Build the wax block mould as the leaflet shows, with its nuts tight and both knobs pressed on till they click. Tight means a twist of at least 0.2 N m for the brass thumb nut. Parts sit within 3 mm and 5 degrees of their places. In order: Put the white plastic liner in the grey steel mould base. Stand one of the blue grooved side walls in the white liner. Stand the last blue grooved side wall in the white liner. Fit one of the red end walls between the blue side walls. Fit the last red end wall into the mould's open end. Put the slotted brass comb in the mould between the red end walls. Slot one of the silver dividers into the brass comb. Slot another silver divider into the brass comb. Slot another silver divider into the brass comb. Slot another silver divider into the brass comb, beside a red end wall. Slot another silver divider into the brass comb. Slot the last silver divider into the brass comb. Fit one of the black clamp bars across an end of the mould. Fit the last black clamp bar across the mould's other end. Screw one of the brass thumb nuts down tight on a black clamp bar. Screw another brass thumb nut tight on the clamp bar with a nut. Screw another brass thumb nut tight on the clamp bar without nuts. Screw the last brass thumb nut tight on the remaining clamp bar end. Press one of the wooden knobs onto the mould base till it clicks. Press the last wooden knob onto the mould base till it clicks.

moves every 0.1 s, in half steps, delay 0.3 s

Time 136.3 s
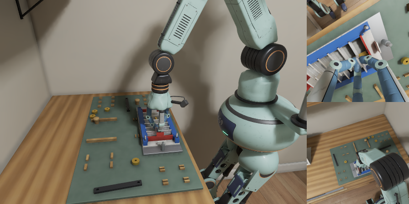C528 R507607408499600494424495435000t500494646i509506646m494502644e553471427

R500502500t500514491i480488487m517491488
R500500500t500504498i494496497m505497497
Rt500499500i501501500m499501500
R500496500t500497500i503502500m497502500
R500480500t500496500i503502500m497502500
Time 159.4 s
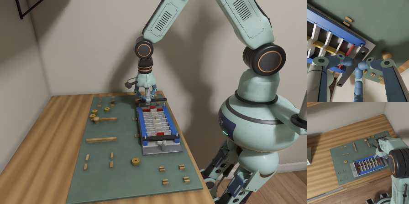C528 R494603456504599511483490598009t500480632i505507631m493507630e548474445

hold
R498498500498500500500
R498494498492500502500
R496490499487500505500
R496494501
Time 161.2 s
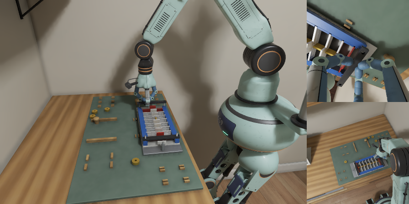C528 R494605455502600504484497599009t500480632i505507631m493507630e547475447

R501504496
R500504500
R500506502498500500500
R500506500495500503500
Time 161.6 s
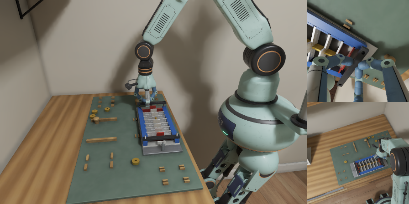C528 R494606455502600504484497599009t500480632i505507631m493507630e546475447

R500508500493500505500i494491493m507492492
R500510500
R500510500
R500510500
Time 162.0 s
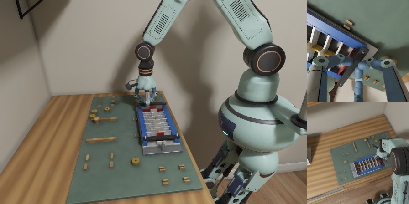C528 R494608455500600500484500599009t500480632i505507631m493507630e546475448

R500510500
hold
R500500500
hold
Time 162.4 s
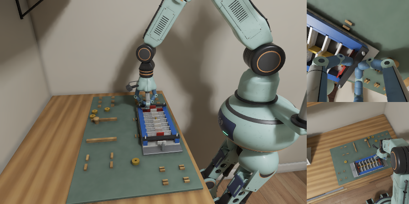C528 R494609456500600500484500599009t500481631i505507631m493507630e545476448

hold
hold
hold
hold
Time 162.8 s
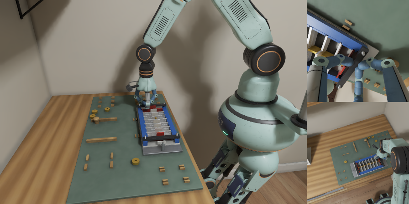C528 R494609456500600500484500599009t500481631i505507631m493507630e545476448

Rt500508496i494493494m507493493
Rt500504498i497496497m503497497
Rt500499500i501500500m499500500
Rt500497500i502501500m498501500
Rt500496500i504502500m496502500
Rt500491501i515507500m489505501
Rt500495500i514505501m489505502
Rt500499500
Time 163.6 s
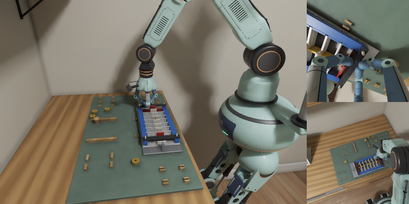C528 R494609456500600500484500599013t500478632i506508631m491508630e545476448

Rt500503500i505501501m495501501
Ri502500501
hold
hold
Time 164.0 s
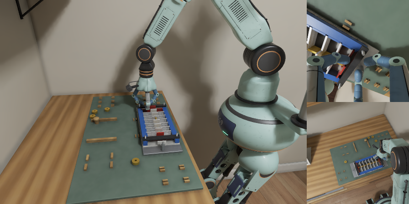C528 R494609456500600500484500599032t500473632i519513632m481512632e545476448

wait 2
R500498500
R500490500
R500478500
R500462500
R500448500
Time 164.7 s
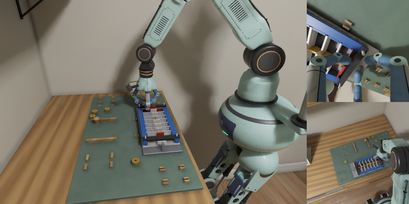C528 R494609456500600500484500599033t500475632i521513633m479512632e545476448

R500450500
R500462500
R500480500
R500492500
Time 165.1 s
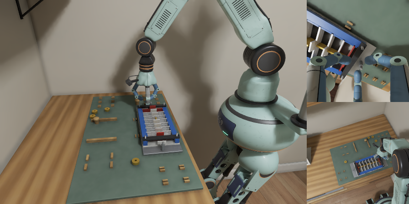C528 R494601456499600500484500599033t500475632i521513633m479512632e550472448

hold
hold
Rt500499501i501500501m499501501
Rt500490508i508505508m492505508
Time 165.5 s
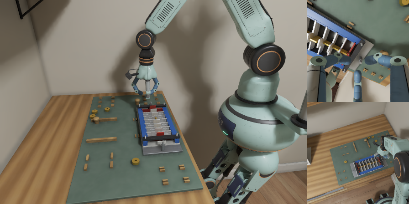C528 R494596456500600500484500599033t500475632i521513633m479512632e553470447

Rt500476514i525514515m475514516
Rt500456513i539522513m461522514
Rt500459506i536520506m464521506
Rt500470500
Rt500485497i513508497m487508497
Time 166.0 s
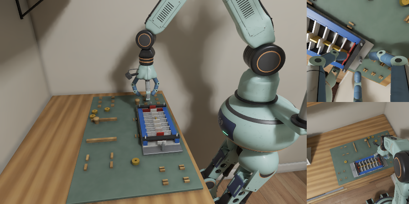C528 R494596455500600500484500599070t500458644i538522645m462522645e553470447

Rt500493498
Rt500498499
Ri501501500
R500500500500498500500t500505500i495497500m504497500
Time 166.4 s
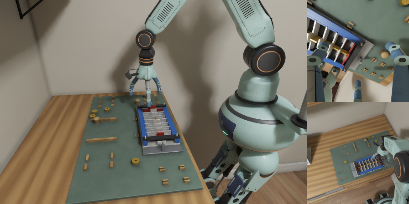C528 R494596455500600500484500599142t500419647i569539647m431540647e553470447

R494500499500494500500t500514500i489493500m511494500
R488500500500488500500i490494500m510494500
R480500500500480500500t500509500i490494500m510495500
R472500502500474500500t500505500i490494500m510494500
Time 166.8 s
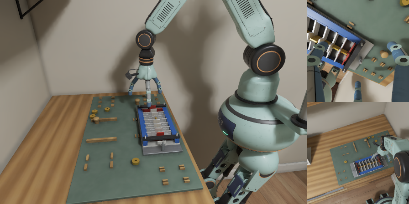C528 R493596455500600500482500598134t500425647i565537647m434538647e553470447

R464500501500466500500t500504500i490494500m510494500
R457500500500458500500t500505500i490494500m510494500
R451500502500452500500t500507500i490494500m510494500
R447500502498450500500t500508500i490494500m510494500
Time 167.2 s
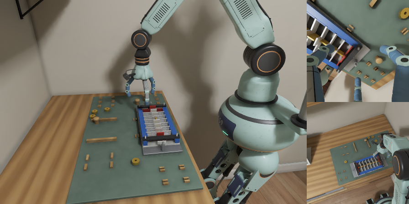C528 R489596456500600500467500594110t500435647i554531647m446531647e551472447

R445500501498448502500t500509500i490494500m510494500
R443500501500446502500t500509500i489494500m510494500
R445500501500446502500t500509500i489494500m510494500
R443500501498446502500t500509500i489494500m511494500
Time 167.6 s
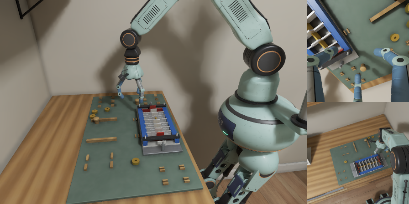C528 R476596456500600500431500572083t500445647i540523647m459523647e543478448

R444502503500448502500t500512500i489494500m511494500
R445504503500448502500t500512500i495497500m506497500
R449506500500450500500t500512500i495497500m505497500
R451510502500454500500t500512500m503498500
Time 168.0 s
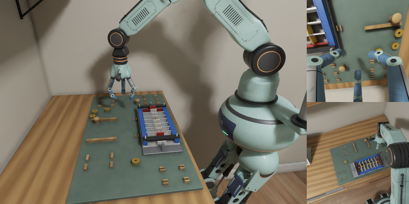C528 R465596456499600500410500543059t500455647i529516647m470517647e538483448

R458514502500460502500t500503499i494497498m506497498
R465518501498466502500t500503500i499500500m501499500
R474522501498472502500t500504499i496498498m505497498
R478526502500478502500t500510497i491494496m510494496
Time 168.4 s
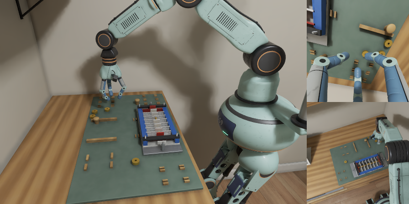C528 R454598457500600500400500508039t500470647i523513647m477514647e531492449

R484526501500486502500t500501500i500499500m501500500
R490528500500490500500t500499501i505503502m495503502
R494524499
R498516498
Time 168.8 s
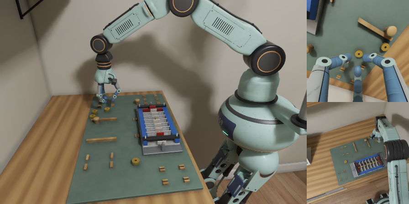C528 R448603457499600499401499487024t500477645i516509644m484509644e526500449

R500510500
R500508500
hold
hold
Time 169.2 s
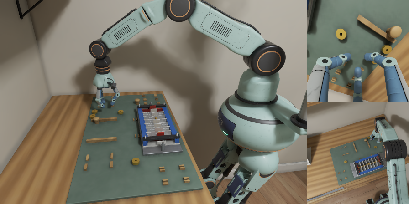C528 R447607457499600499401499485035t500474646i522513646m478513647e524503449

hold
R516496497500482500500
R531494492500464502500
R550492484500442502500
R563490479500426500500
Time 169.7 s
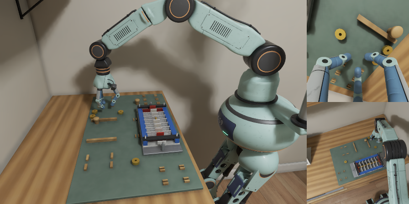C528 R447608457499600499401499485036t500474646i522513647m478513647e524504449

R559494480500432500500
R547500482502444500500
R531508490502464498500
R513512495500484498500
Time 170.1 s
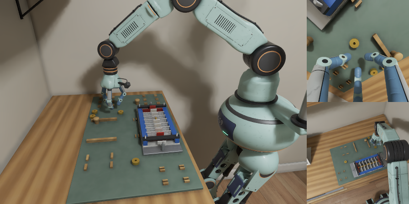C528 R457606454498600499416498446036t500474646i522513647m478513647e530494448

R504510499
hold
hold
hold
